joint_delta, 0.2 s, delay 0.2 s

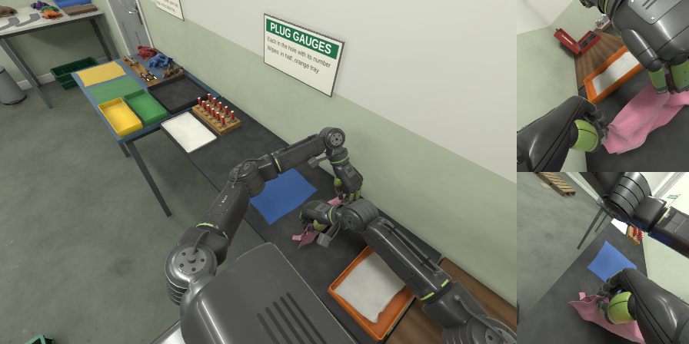R joints 87 2 -87 85 92 -55 -8, 401 187 94, -1 1 -100, 0 100 1, 0, tips 17 46 121, 21 59 125, 4 56 124, -12 54 121, -28 56 109. L joints 75 33 -57 60 100 -89 -66, 572 196 94, 0 0 -100, 0 100 0, 0, tips 16 -48 121, 20 -62 125, 4 -61 124, -13 -57 121, -27 -59 109. Torso joints 333. Base. Camera 44 0 794, 42 51 -75, 76 -64 -1

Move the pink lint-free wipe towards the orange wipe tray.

R478555491552484510495500t500507497i499492497m500499499r500500500l500500500 L479476495516483532522500t500495498i501508498m500503499r500500500l500500500 B500500500
